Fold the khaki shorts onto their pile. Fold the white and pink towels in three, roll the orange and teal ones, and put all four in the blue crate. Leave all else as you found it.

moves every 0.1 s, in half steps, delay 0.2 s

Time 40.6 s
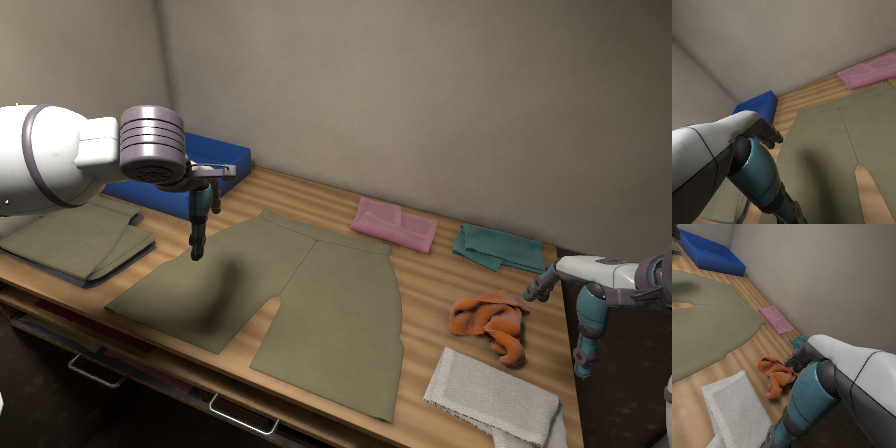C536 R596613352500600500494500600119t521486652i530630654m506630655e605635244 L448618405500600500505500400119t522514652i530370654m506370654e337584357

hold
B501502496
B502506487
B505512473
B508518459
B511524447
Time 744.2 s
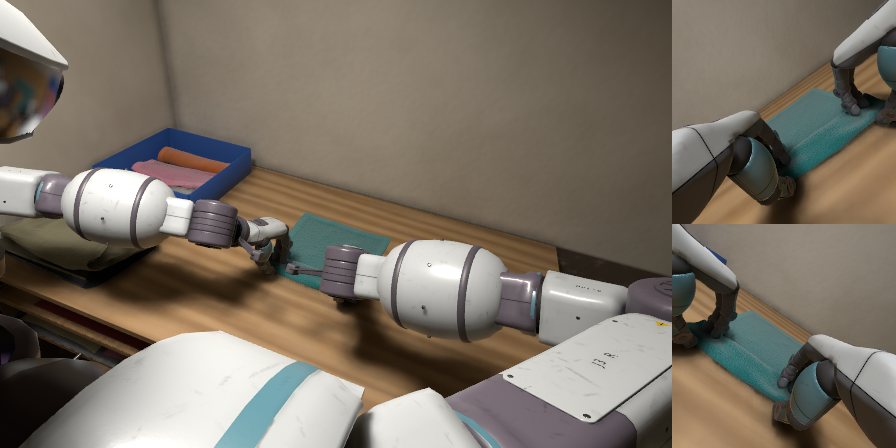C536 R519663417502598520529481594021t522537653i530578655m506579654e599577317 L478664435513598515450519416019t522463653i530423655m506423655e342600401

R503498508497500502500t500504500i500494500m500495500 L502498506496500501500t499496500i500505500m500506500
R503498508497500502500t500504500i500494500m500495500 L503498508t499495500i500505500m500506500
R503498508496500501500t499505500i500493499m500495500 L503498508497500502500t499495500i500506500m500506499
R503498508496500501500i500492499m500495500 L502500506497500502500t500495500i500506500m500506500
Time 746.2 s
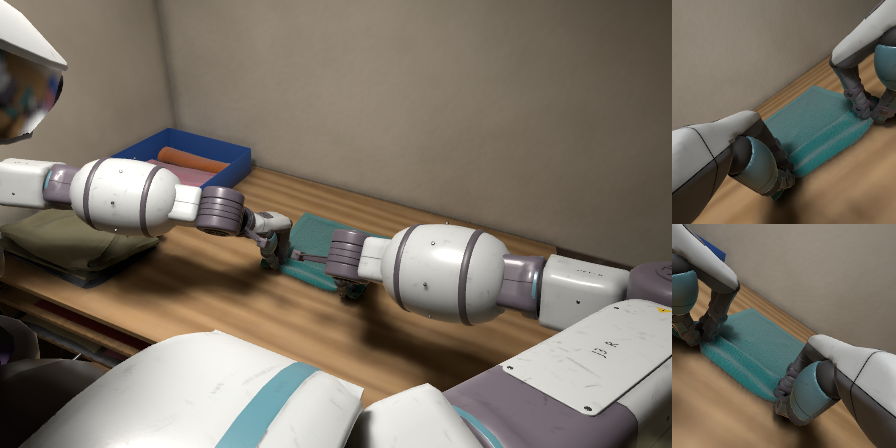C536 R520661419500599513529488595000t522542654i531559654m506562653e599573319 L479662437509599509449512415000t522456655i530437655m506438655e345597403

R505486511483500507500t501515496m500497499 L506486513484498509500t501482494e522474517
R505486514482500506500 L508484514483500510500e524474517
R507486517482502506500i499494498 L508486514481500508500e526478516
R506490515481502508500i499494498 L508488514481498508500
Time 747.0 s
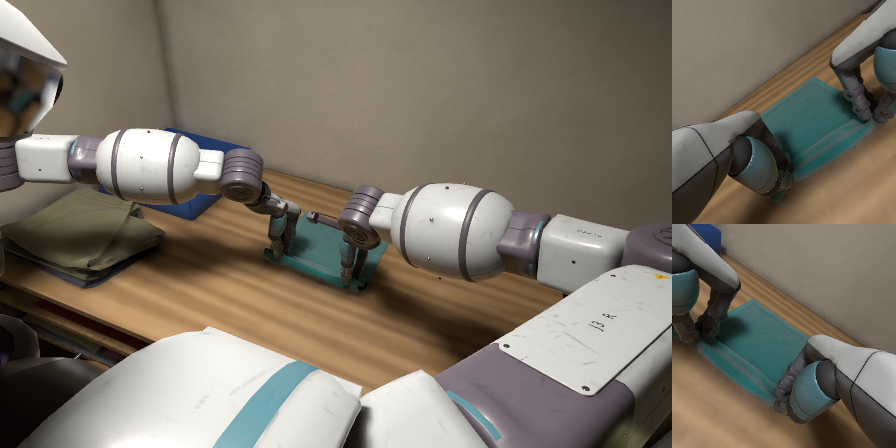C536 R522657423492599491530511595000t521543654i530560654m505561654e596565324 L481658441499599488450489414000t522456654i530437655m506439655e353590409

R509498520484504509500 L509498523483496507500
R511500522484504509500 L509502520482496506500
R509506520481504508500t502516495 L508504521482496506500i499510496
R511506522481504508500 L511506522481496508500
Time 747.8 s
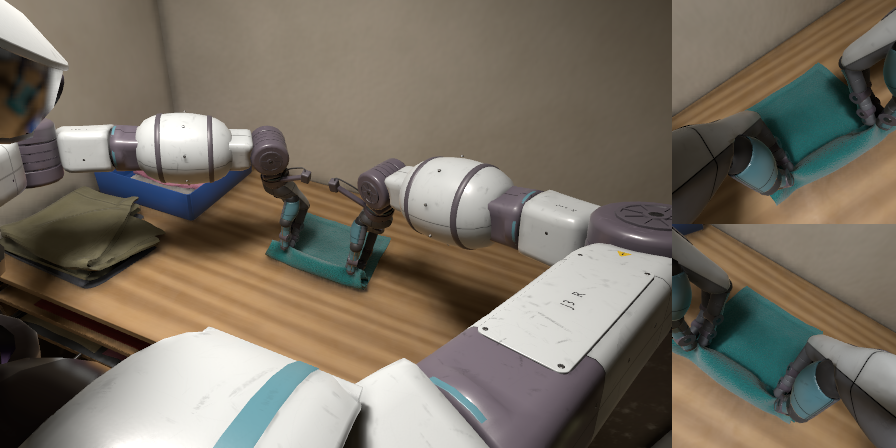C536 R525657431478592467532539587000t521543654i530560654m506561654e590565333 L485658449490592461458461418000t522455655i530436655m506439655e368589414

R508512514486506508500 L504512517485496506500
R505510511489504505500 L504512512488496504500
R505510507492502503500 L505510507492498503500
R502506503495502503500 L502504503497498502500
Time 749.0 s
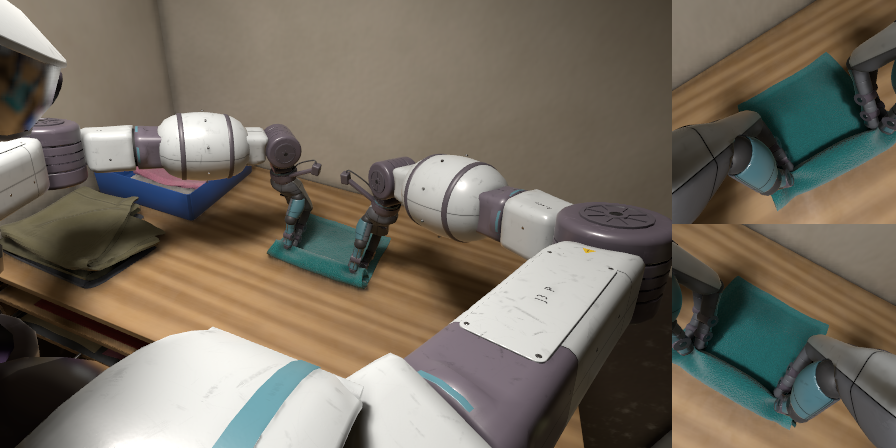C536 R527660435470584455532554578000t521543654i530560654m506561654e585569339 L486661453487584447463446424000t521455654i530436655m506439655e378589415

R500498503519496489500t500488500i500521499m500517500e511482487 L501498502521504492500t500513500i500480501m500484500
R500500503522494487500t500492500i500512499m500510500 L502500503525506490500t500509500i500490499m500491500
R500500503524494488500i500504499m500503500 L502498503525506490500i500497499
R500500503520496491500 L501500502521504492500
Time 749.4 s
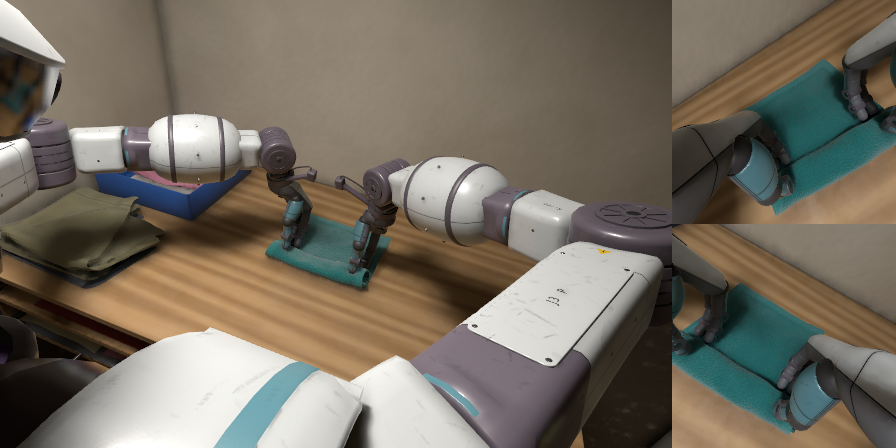C536 R527660435477591465532542585025t521535653i530581655m506581654e587567336 L486661453490591459459459419026t521465653i530418656m506419655e373589414

R502502503516496491500 L502500503517504493500
R503500505514496492500 L503502505515504494500e483496497
R502500506513498494500 L503500505514502495500
R501502504513498494500 L503500505512502496500
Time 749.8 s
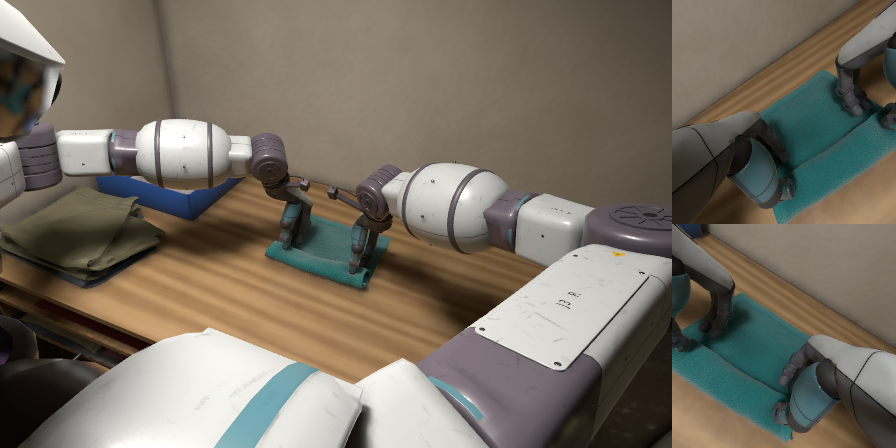C536 R527660436484596477532527591029t522533653i530582654m506582655e590565333 L487661454494596473454473415028t522467653i530417654m506418655e368590413

R502502503511498495500 L501502504509502496500
R502502503509498496500 L501502504509502496500
L500500503508502497500
R501502502503500498500 L500502500505500497500
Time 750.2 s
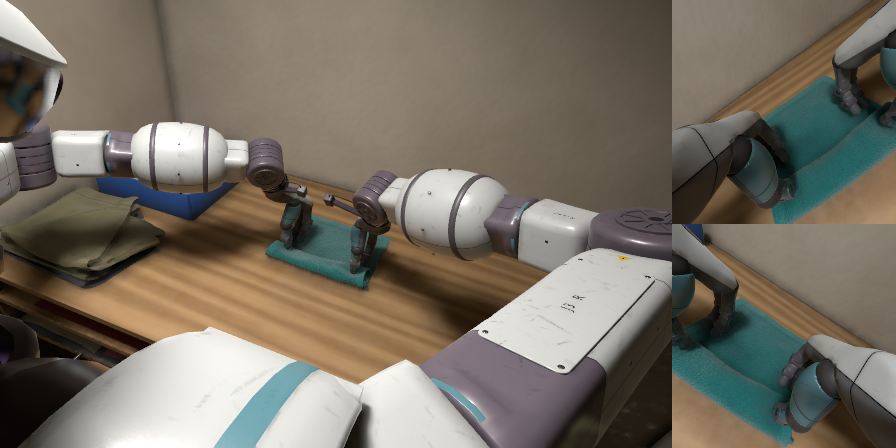C536 R528660438488598484531519593029t522533653i530582654m506582655e591566332 L488661455496598480452481414028t522467653i530417654m506418655e365589413

R501500502503500498500
hold
R500500500 L503498500
Re498492501
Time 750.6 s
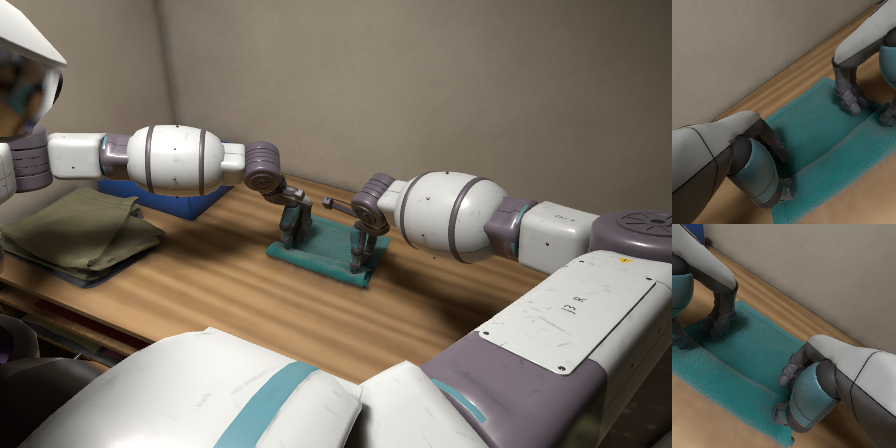C536 R528660438490599488531515594029t522533653i530582654m506582655e591566331 L488661456498599484452485414028t522467653i530417654m506418655e364590412

hold
hold
hold
hold
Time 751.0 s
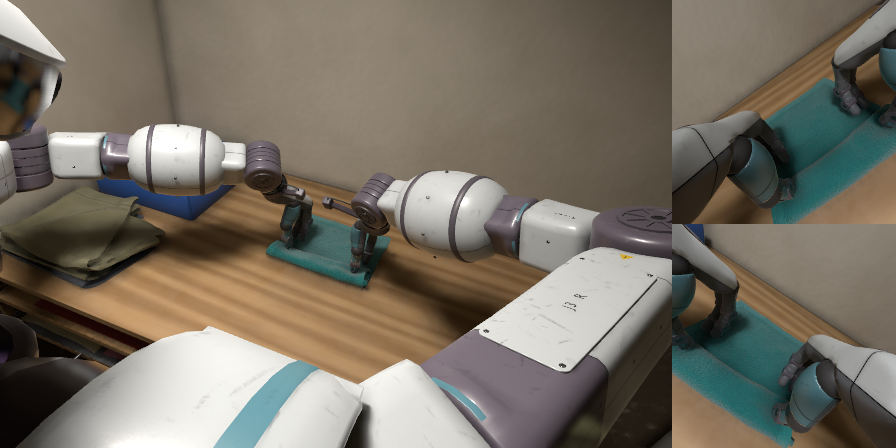C536 R528660438490599488531514594029t522533653i530582654m506582655e591565332 L488661456498599484452485414028t522467653i530417654m506418655e364590412

hold
Rt500499500i500501500m500502500 L500494500504502499500t500501500i500499500m500498500
L499488498508502497500
L499480498515504494500m500499500
L498476497519504492500
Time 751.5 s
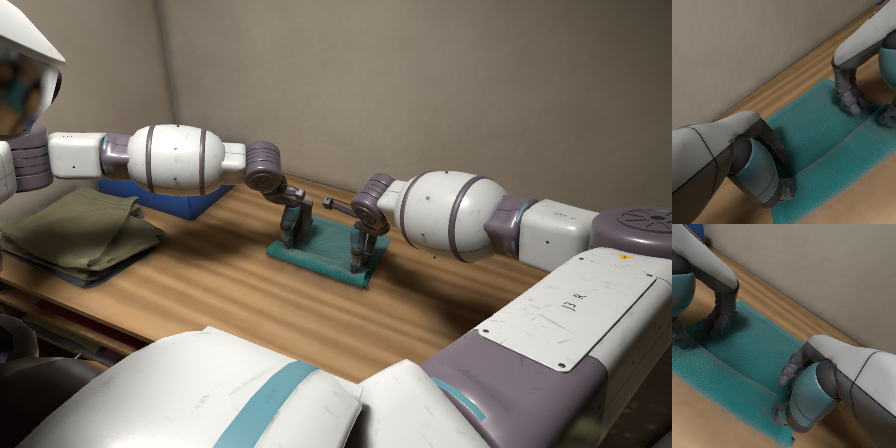C536 R528660438490599488531515594029t522533653i530582654m506582655e591565332 L488661456498599485452486414028t522467653i530417654m506418655e364590412

L495480493520502491500
L495486489519500492500
R500496500503500498500 L489494478516500491500
R499490498508498497500 L485496469514500492500
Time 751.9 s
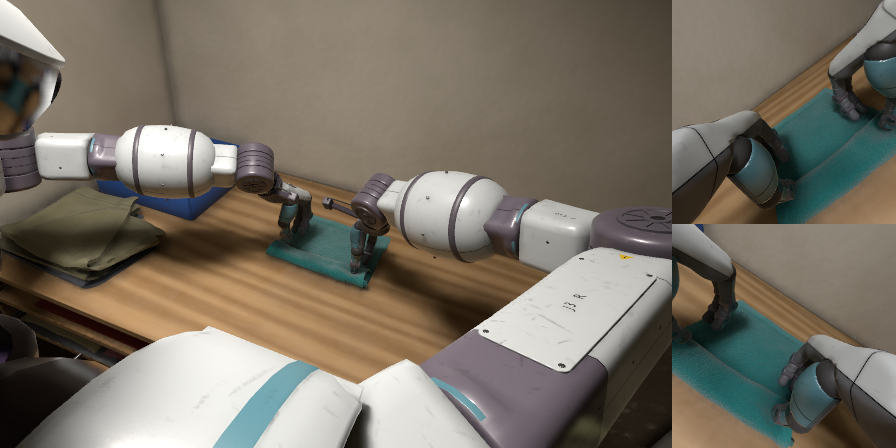C536 R528660438490599488531515594031t522532653i530583655m506584655e591565332 L488656456503600498449500414030t522467653i530417654m506416655e359590410

R499482496514496492500 L483500463514500492500e462510485
R498476494519496492500 L483500463511500492500
R496478491520498491500 L483508463510500493500
R495484489519498492500 L483512466510500493500
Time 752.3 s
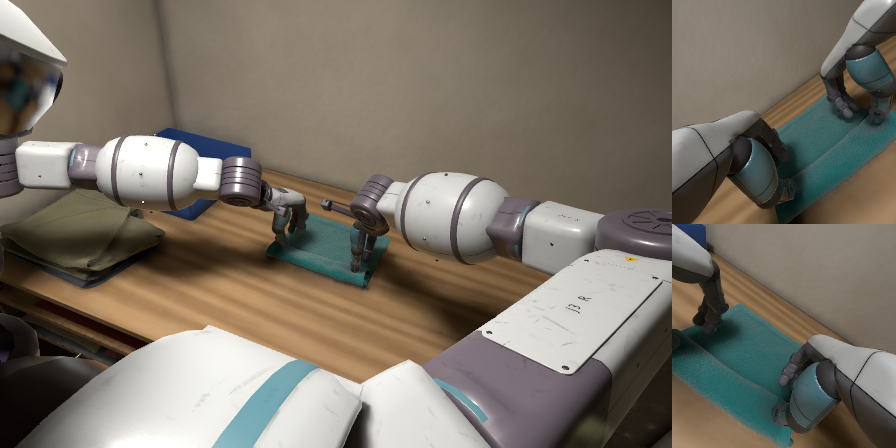C536 R528658438493600493530509595031t522532653i530583655m506584655e592565330 L485655451509599509450512415030t522467653i530417654m506416655e352592407

R491494480517500493500 L489516474508502497500
R488498472517500496500e514510478 L492520486504500499500
R486500466515500497500 L498526494502500499500
R486502466512500496500 L498532497
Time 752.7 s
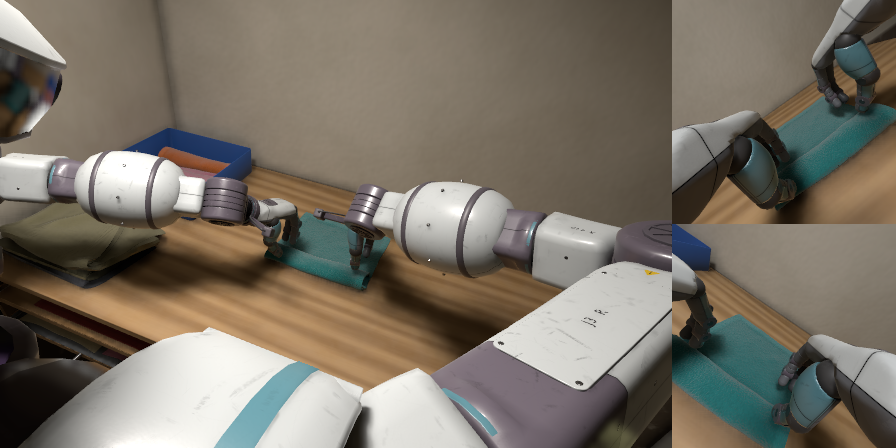C536 R527654436499600507529494595031t522532653i530583655m506584655e595566325 L482657444514598516450521416030t522467653i530417654m506416655e346596404

R485508464512500496500 L500524500
R485510469512500496500 L500516500e503502500
R489518474508500497500 L502510499
R491520484 L500504500
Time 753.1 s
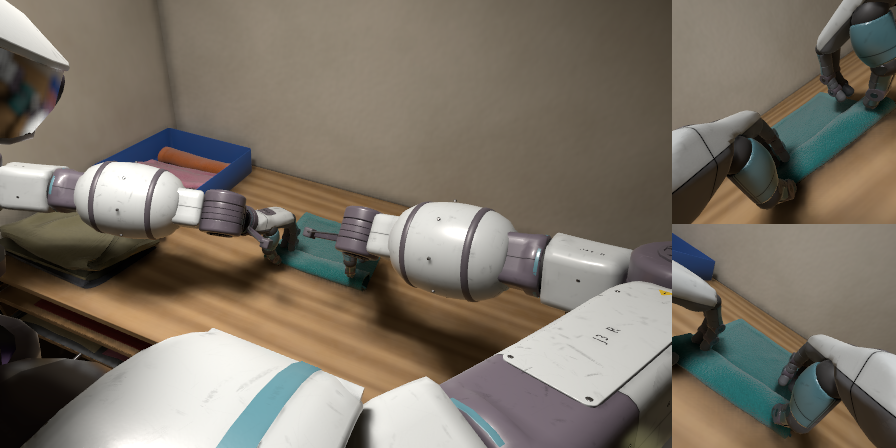C536 R524654429501598518529483594031t522532653i530583655m506584655e598569321 L482662443514598517450522416030t522467653i530417654m506416655e346599403

R497526492
R499528498500500500500e498512504
R500524500e496508505 L500502500
R500518500
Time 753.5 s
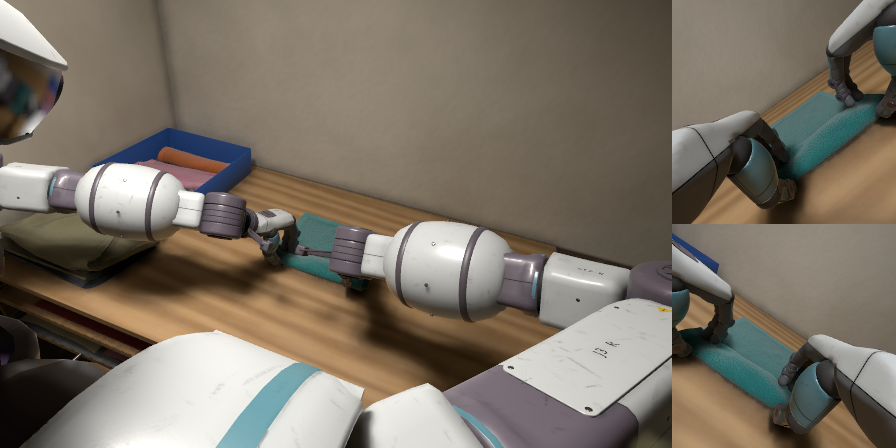C536 R523659426503598521528479594031t522532653i530583655m506584655e599574319 L482663443514598517450522416030t522467653i530417654m506416655e346599403

hold
hold
hold
R499502498 L499504498
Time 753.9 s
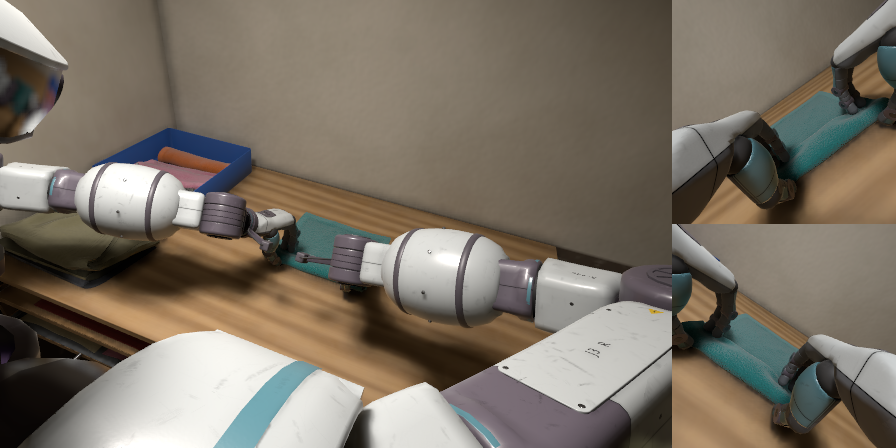C536 R523662426503598521528479594031t522532653i530583655m506584655e598575320 L482663443514598517450522416030t522467653i530416654m506416655e346599403

R499506496 L498506497
hold
R499502498
Lm501500500
Rm500499499
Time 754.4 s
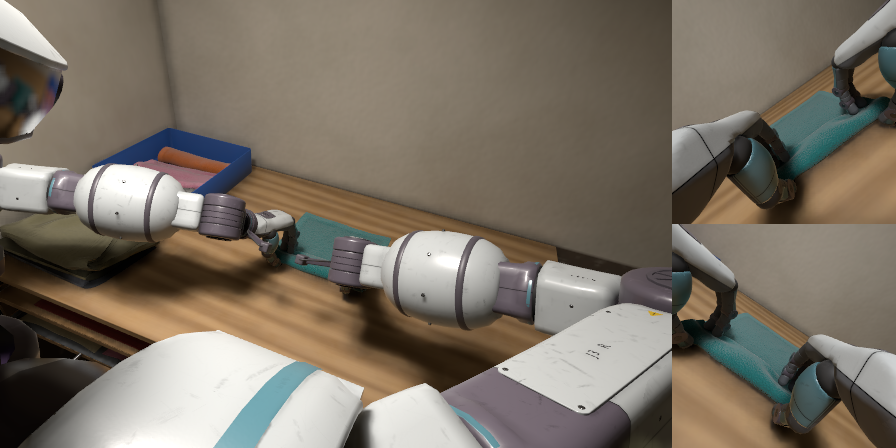C536 R523663425503598521528479593031t522532653i530584655m506585655e598576320 L482664443514598517450522416030t522467653i530416654m506416654e345599403

Rt500501500i500499500m500497499 Lt500499500i500501500m500501500
R501500502t500504500i500495500m500495500 L502502503t500496500i500505500m500504500
R502500503
R502500506i500495500m500496500 L503502505i500505500m500504500
R502500506t500503501i500495500m500495500 L503502505t499497500i500505500m500504500
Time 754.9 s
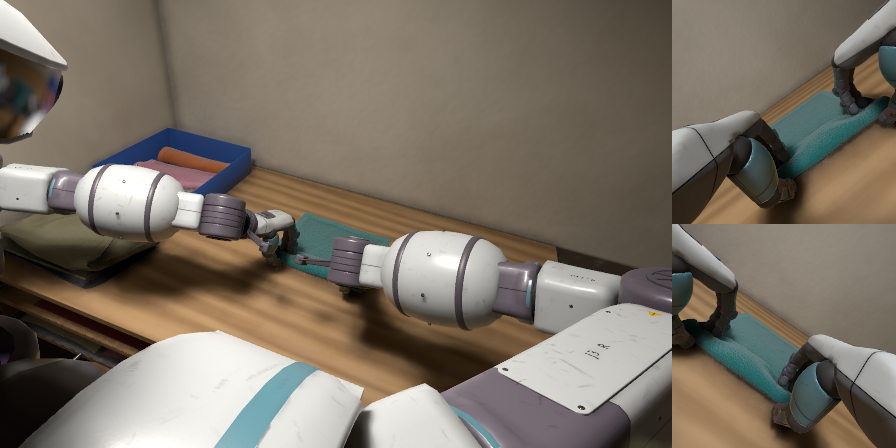C536 R522663425503598521528479593027t522534653i530581655m506582654e598576320 L482664443514598517450522416026t522466653i530419655m506419654e345599403

R503498505i500495500m500495500 L503500508498500501500i500505500m500504500
R505498507t500504500i500494500m500495500 L503500508t499497501i500505500m500504501
R503498508498500501500t500506500i500494500m500494500 L503500508498500501500t500497501i500506500m500504501
R503500508t499507500i500494500m500495500 L503500508498500501500t500496500i500506500m500504500
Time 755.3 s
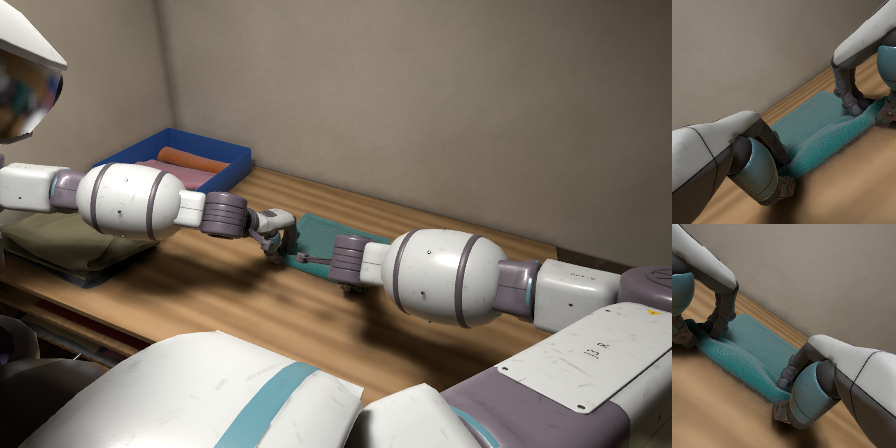C536 R523662426503598521528479594019t522537654i530576655m506577655e598576320 L482663444514598517450521416018t521463653i530424655m506424654e346599403

R503498508497500500500i500493500m500495500 L501500509497500502500t500493500i500506500m500505500
R503500508496500501500t499507499i500493499m500494499 L501500509497500502500t500492499i500507499m500505500
R502498506t500508499i500492499m500494499 L503498508497500502500t500497499i500508499m500505500
R503500505496500501500t500504499i500491499m500494500 L503500508497500502500m500506499
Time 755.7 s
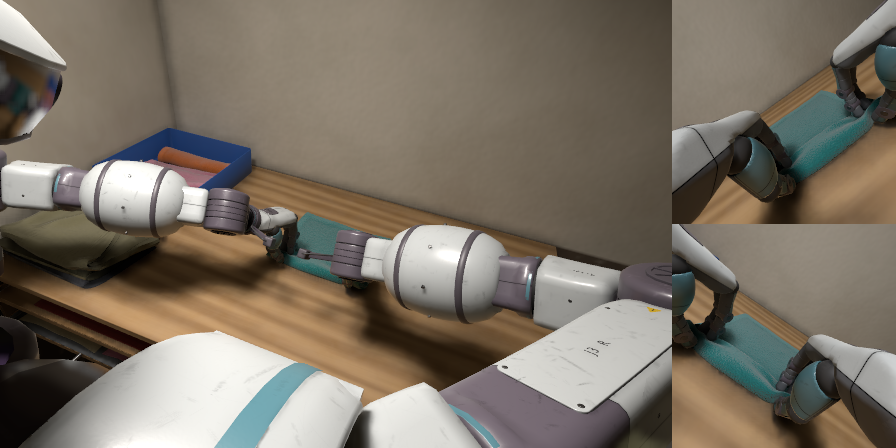C536 R523662427503598520528480594010t522541654i530571656m506571655e598575320 L483663445513598515450520416013t521462654i530429656m506428655e347599404

R502498503496500501500i500497499m500494500 L502500506495500503500i500502499m500506499
R502498503496500501500m500494499 L501500504m500506500
R502500503497500502500t499507498i499495498m500498499 L500500503497500502500m500505500
R501500502t500512497i499491498m500498498 Lm500506500
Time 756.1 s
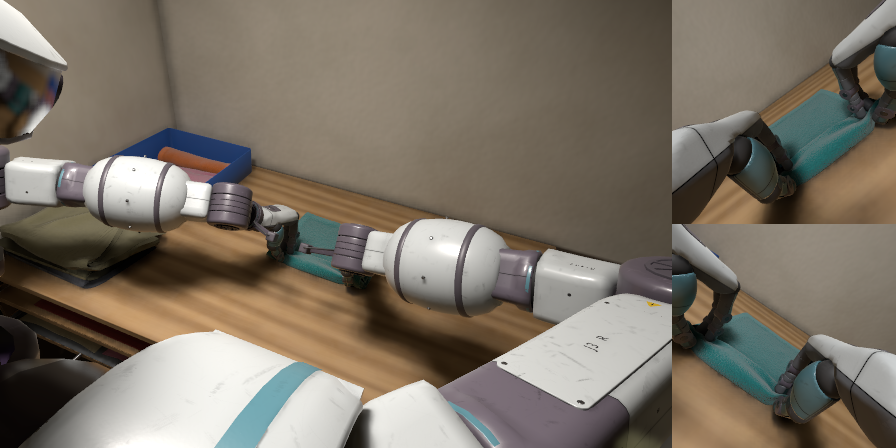C536 R524661428502599517528483594006t522540655i530567656m506566656e597574321 L483662446511599512449516415011t521464654i530432655m506433655e348598405

Rt500516496i499488497m500497498 Lt500491498i500504499m500502498
Rt501518495i499487496m500495498 L501502502t501487497i500507498m500503498
Rt501518495 Lt501482496i499509497m500503497
Rm501495498 Li499508497m500504498
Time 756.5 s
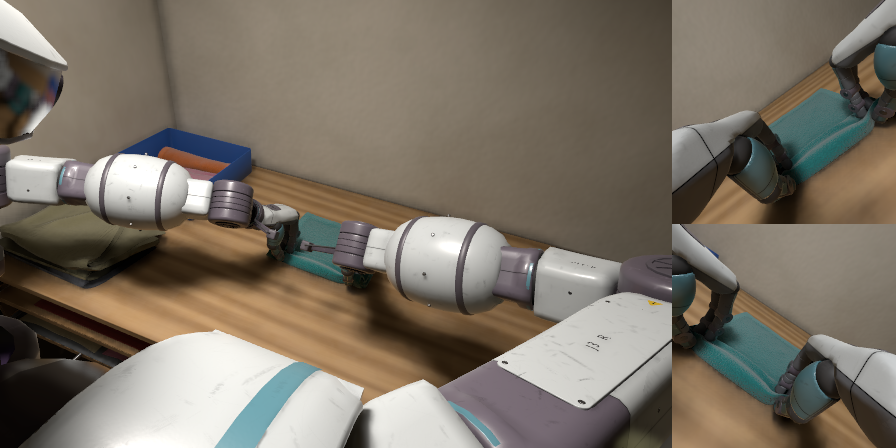C536 R524661428501599516529485595005t522541655i530566656m506566655e597573321 L483662446510599511449515415008t522463654i530432655m506436655e349597405

Rt501519495i500488496
Lt500487496i500508497
Lm501505498
R501500502497500500500m500494498e498488504 L501498502498500501500
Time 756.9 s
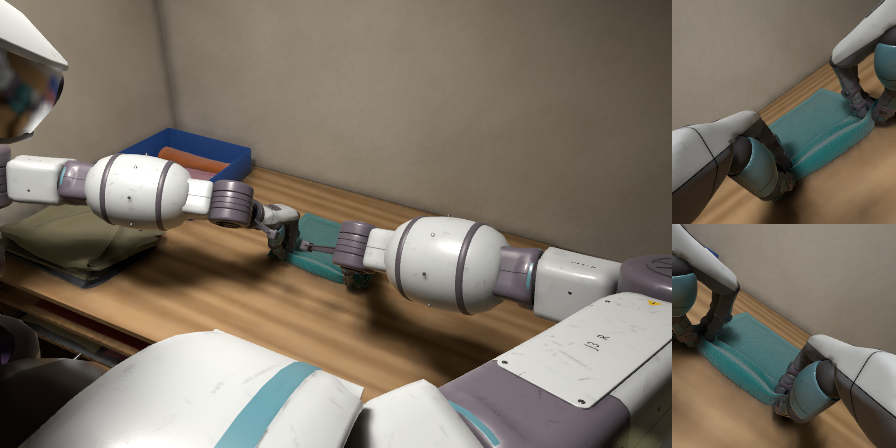C536 R524661428501599516529485595004t522541655i530565656m506565655e597573321 L483662446510599511449515415003t522458654i529434654m505436654e349597405

R502498503493500500500t501520494 L501496504495500503500
R503492505490500503500m500494497 L502492506491500504500
R505494507486500505500i499488496 L505492507487500506500
R505488511482500506500 L507486510484500509500
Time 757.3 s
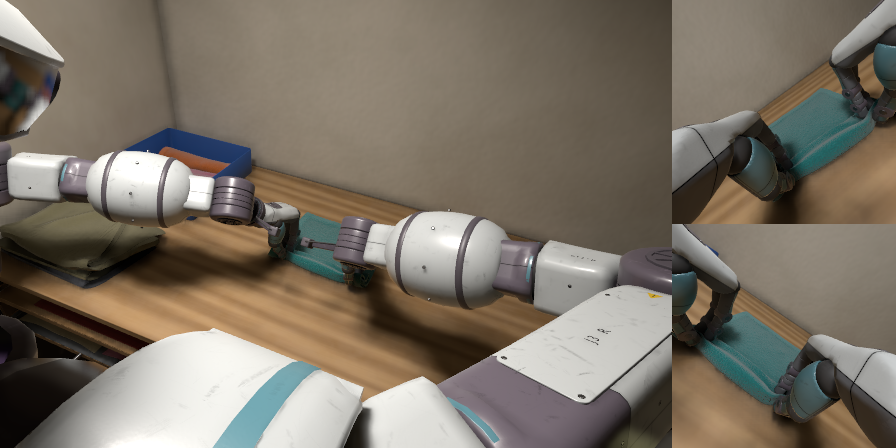C536 R524661429501599513529488595004t522540655i530564655m506565655e597571322 L483662446509599509449513415002t522458653i530434654m506436655e350596405

R504486512480500507500 L505486511483500510500e525472519
R504488512481500508500e489472520 L504490512483498510500e527472518
R505490514481502508500 L506490513481498508500t500487496
R507488517481502508500 L506488515481498508500
